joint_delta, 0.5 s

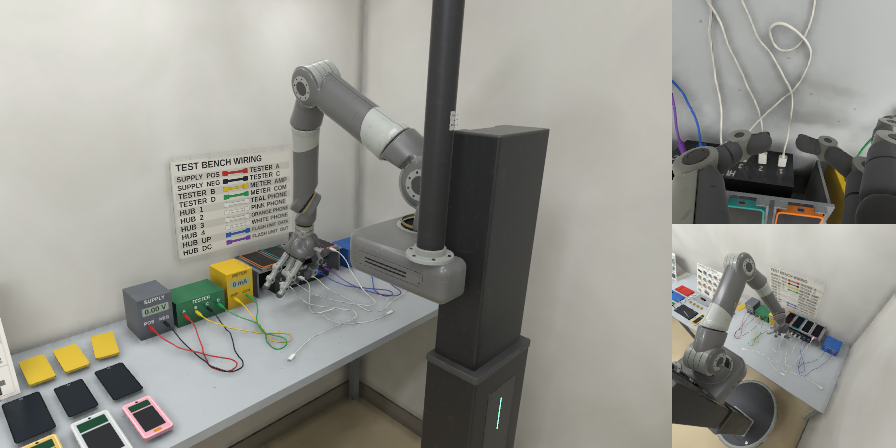R joints -13 53 -18 111 -123 -18 41, 578 -34 81, 13 -3 -99, -8 100 -4, 28, tips 0 -27 158, 30 121 160, 0 24 160, -30 124 157. Torso joints 879. Base. Camera -559 854 721, 71 -64 -30, -67 -74 1

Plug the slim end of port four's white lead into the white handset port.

R601417528658572570515500t500500500i500505496m500501500r500500500 T499
